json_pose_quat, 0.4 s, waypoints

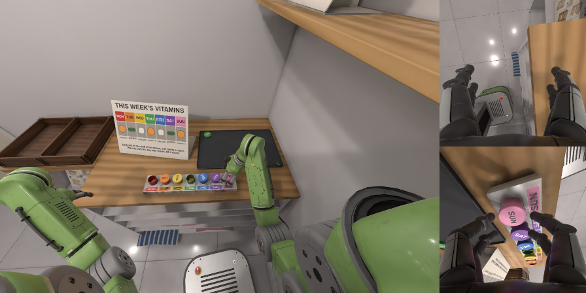R 458 -111 63, 15 33 -93, -91 41 0, 59, tips 18 -37 147, 18 37 147, -18 36 147, -18 -36 147. L 384 503 107, 8 27 -96, 96 -29 0, 126, tips 18 74 147, 18 -74 147, -18 -74 147, -18 74 147. Base. Camera 109 -14 693, 64 -12 -76, -19 -98 0
{"right": {"position": [0.458, -0.111, 0.063], "rotation": [0.155, -0.535, 0.825, 0.098], "gripper": 0.059, "thumb": [0.018, -0.037, 0.147], "index": [0.018, 0.037, 0.147], "middle": [-0.018, 0.036, 0.147], "ring": [-0.018, -0.036, 0.147]}, "left": {"position": [0.384, 0.503, 0.107], "rotation": [0.084, -0.794, -0.591, -0.113], "gripper": 0.126, "thumb": [0.018, 0.074, 0.147], "index": [0.018, -0.074, 0.147], "middle": [-0.018, -0.074, 0.147], "ring": [-0.018, 0.074, 0.147]}, "base": [0.000, 0.000, 0.000]}

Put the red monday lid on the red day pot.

{"right": {"position": [0.484, -0.119, 0.093], "rotation": [0.151, -0.536, 0.825, 0.096], "gripper": 0.058, "index": [0.018, 0.038, 0.147], "ring": [-0.018, -0.037, 0.146]}, "left": {"position": [0.383, 0.503, 0.107]}}
